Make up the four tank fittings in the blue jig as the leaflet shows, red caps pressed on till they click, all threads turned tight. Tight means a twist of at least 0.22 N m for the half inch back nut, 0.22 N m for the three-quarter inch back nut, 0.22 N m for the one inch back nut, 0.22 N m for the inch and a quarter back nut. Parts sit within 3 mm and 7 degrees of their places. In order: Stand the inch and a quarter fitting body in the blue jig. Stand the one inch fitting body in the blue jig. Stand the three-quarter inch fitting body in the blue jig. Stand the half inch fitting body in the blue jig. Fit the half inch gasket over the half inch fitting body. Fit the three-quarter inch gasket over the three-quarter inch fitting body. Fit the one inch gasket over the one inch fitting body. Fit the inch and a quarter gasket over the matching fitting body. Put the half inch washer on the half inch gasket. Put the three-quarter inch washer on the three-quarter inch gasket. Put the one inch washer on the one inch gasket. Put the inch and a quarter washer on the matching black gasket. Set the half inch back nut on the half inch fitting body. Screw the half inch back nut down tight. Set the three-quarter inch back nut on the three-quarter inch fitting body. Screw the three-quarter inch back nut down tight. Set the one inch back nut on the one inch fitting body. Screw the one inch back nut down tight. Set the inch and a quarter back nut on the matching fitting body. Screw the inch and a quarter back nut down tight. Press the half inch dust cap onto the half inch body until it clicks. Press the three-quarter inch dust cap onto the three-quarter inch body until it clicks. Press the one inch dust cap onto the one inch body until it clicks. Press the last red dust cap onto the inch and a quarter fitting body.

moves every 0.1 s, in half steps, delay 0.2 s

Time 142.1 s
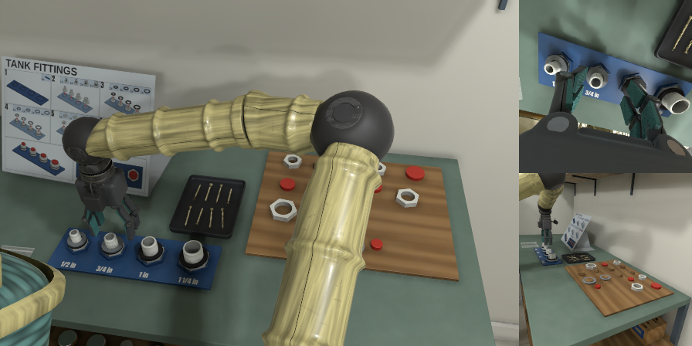C542 R425690421500600501598500483068e535602383

R611498517e587512457
R611496517e582512457
R611498517499500498500e580514456
R610500517e575518453
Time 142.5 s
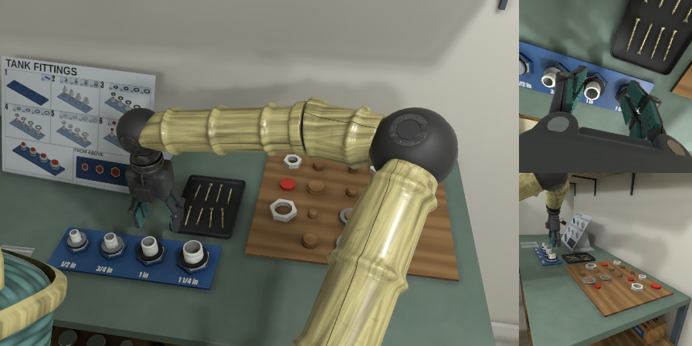C542 R449688425499600500599501483068e555604374

R610498517e572516450
R611496517e569518449
R611496517e565520450
R610498519e561522451
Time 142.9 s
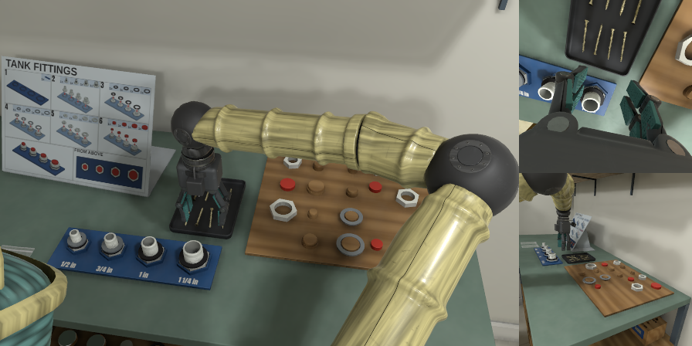C542 R473688428500600500599500483068e572608363

R610500519e557520451
R610502517e553522450
R610506517e549524451
R610510517e546526455
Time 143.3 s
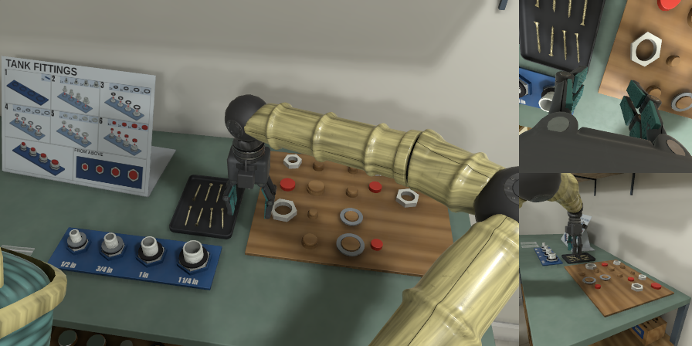C542 R498688432500600500599500483068e586612352

R610516517e543528458
R608522518e538528462
R608526518e534528463
R603530515e531528466
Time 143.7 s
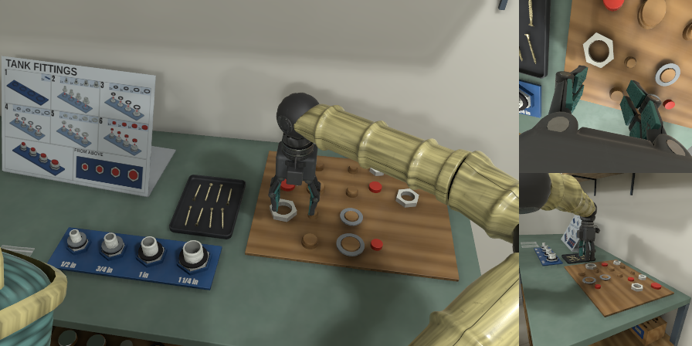C542 R522690436499600500599500483068e596618342

R594532514e526528472
R579530513e520524478
R556522508
R534512505
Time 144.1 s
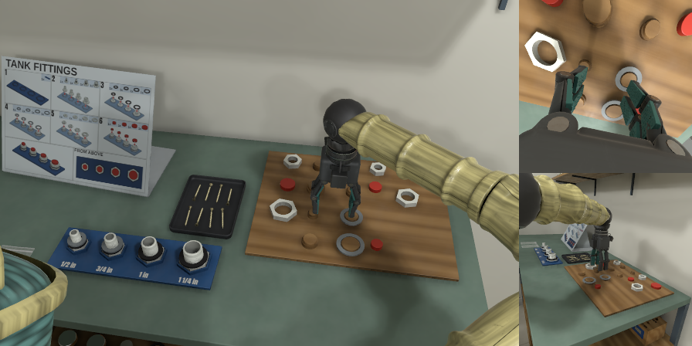C542 R545697439499600500599500483068e603625335

R513504502
R503500501
hold
hold
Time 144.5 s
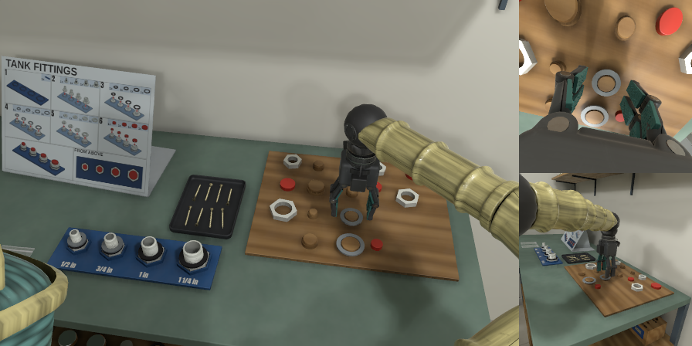C542 R554700440500600500599500483068e605627333

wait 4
R496498499
hold
hold
R500500500
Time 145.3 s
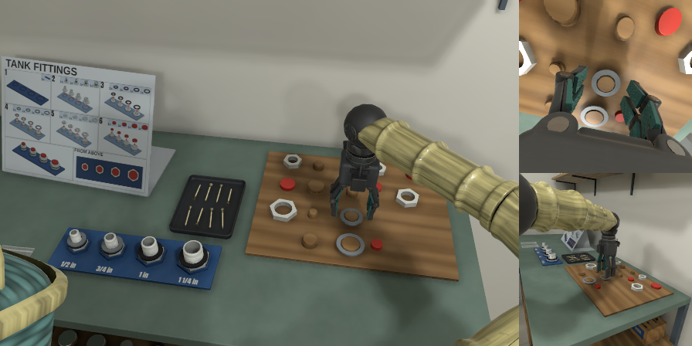C542 R554700440500600500599500483068e605627333

hold
R500508500
R499518498
R499524498
R499522498
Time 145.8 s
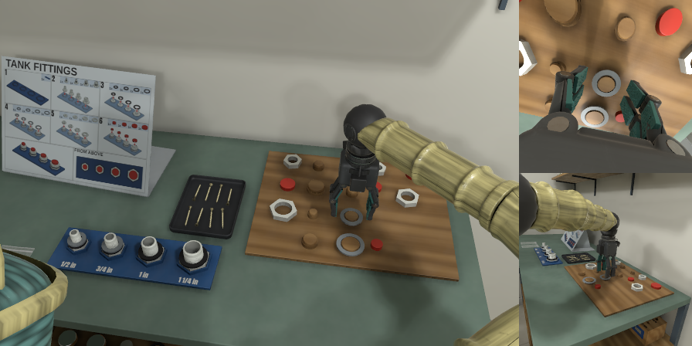C542 R554701440500600500599500483068e605627333

R499512498
hold
hold
R498500501500500500477
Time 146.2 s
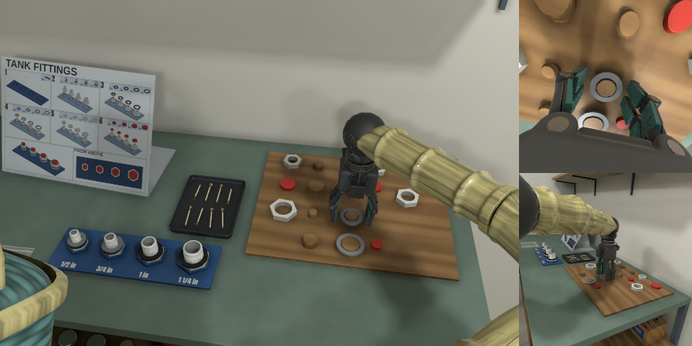C542 R554705440500600500599500483068e605628333

hold
hold
R499498498
hold
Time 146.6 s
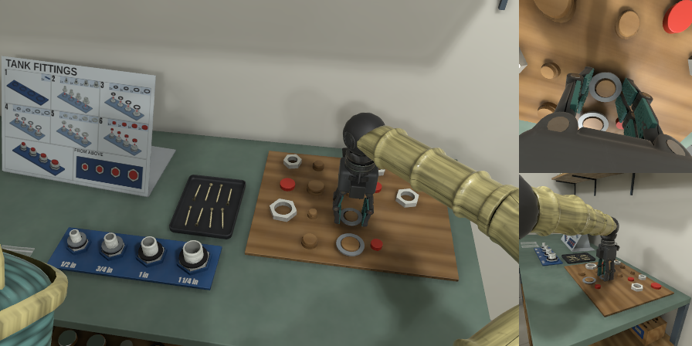C542 R554705440500600500599500483050e605628333

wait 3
R498486501
R496472499e501498497
R477458493
R454452488
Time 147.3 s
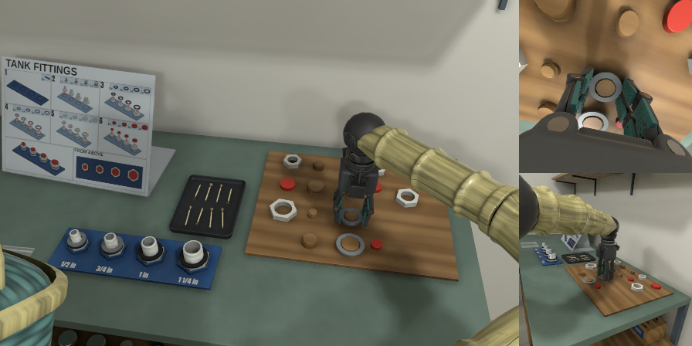C542 R554704440500600500599500483050e605628333

R422464482
R397482478e478478527
R388494475e474484534
R388494475e470478536
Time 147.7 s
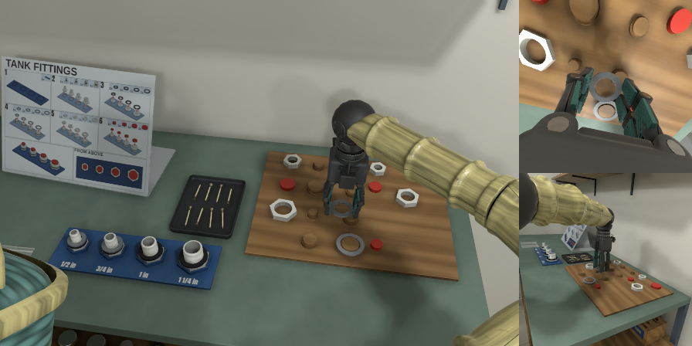C542 R544696438500600500599500483050e603624334

R388492475e467478539
R386492476e464478542
R388494475e460476543
R390494475e454476545
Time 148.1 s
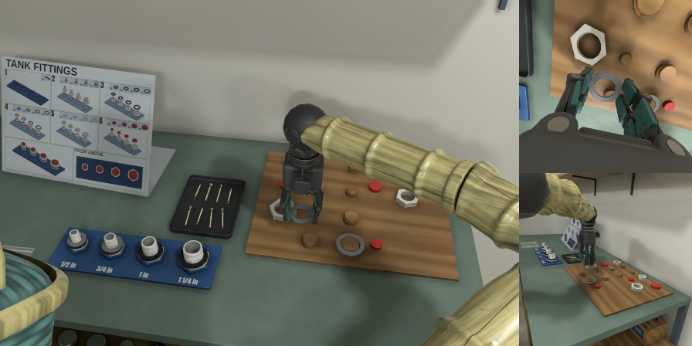C542 R520694433501600500599499483050e596619342

R388492475e451476547
R388492475e447476548
R390494475e442472547
R390494476e439476549
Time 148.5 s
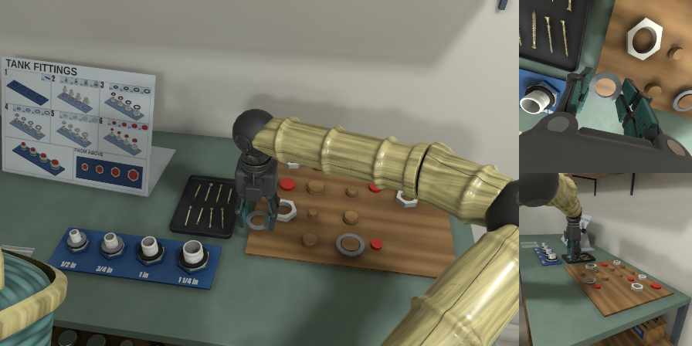C542 R496693427501600500599499483050e586614352

R388494475e435478550
R388496475e428480550
R388498477e426480549
R392500476e423482546
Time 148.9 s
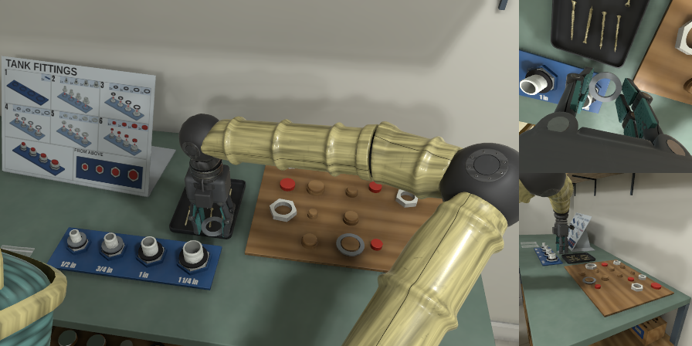C542 R472692422501600500598499483050e572608363

R401502477e428486542
R415504481e436492535
R440510487e454498526
R466512493
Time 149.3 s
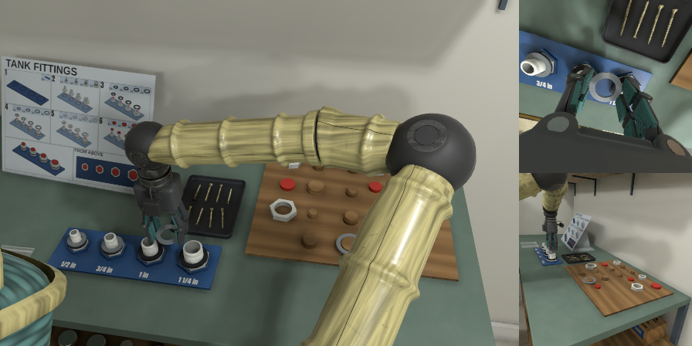C542 R449691417501600500598499483050e556604373

R487508498
hold
hold
hold
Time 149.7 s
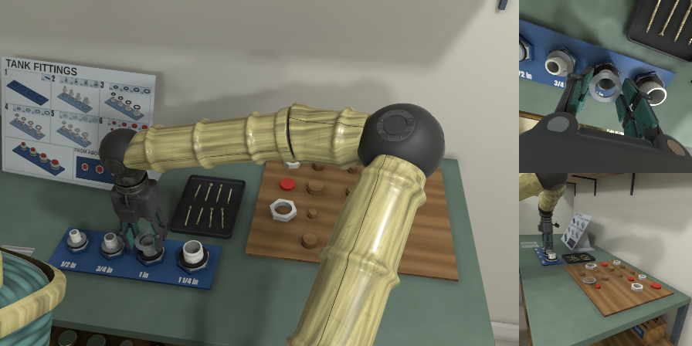C542 R440693415500600500598500483050e548603377

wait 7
R502500499
hold
hold
hold
hold
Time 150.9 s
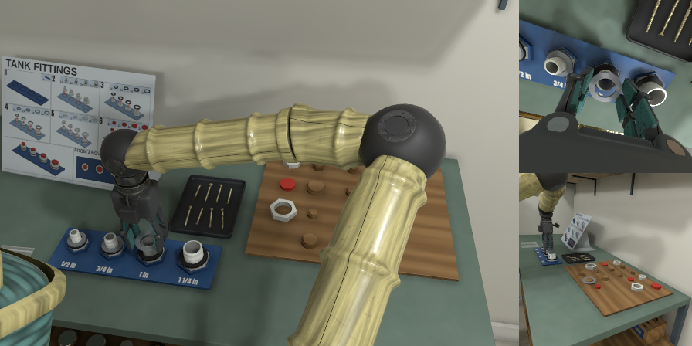C542 R440694415500600500599500483050e549603377

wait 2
R498502501
R498504505
R498508507
R499508504
R499508503
R500508500
